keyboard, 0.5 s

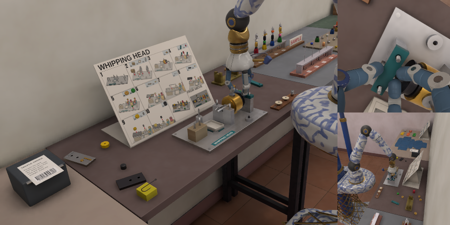R 205 502 1112, 5 100 1, -74 4 -67, 16, tips 0 -24 147, 10 7 145, -10 7 145. Base. Camera 581, -4 45 89, 100 9 0

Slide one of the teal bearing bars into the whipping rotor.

> z7 thumb 0 -8 1 index 4 4 0 middle -5 5 2
